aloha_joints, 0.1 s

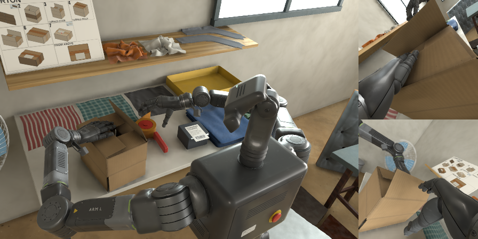R joints 81 40 -80 101 91 -25 -9, 518 13 1046, 23 48 -85, 37 76 53, 96, tips 15 -12 123, 21 106 124, 4 106 126, -12 107 122, -28 104 102. L joints 54 48 -44 76 112 -61 -60, 562 234 945, 16 -35 -92, -39 84 -39, 29, tips 56 -104 74, 27 -144 97, 4 -153 102, -18 -144 98, -40 -123 85. Torso joints 303. Base. Camera -358 508 1805, 65 -47 -60, -52 -85 10
[0.940, 0.846, -0.773, 1.325, 1.948, -1.062, -1.045, 0.31, 0.056, -0.104, 0.074, 0.027, -0.144, 0.097, 0.004, -0.153, 0.102, -0.018, -0.144, 0.098, -0.040, -0.123, 0.085, 1.416, 0.700, -1.401, 1.767, 1.582, -0.445, -0.155, 1.00, 0.015, -0.012, 0.123, 0.021, 0.106, 0.124, 0.004, 0.106, 0.126, -0.012, 0.107, 0.122, -0.028, 0.104, 0.102, 0.303, 0.000, 0.000, 0.000]

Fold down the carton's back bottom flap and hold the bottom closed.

[0.969, 0.828, -0.804, 1.297, 1.952, -1.066, -1.049, 0.31, 0.057, -0.103, 0.074, 0.027, -0.143, 0.098, 0.004, -0.153, 0.102, -0.018, -0.144, 0.099, -0.040, -0.122, 0.087, 1.415, 0.705, -1.402, 1.764, 1.576, -0.444, -0.149, 1.00, 0.015, -0.012, 0.123, 0.021, 0.106, 0.124, 0.004, 0.106, 0.126, -0.012, 0.107, 0.121, -0.029, 0.105, 0.102, 0.304, 0.000, 0.000, 0.000]
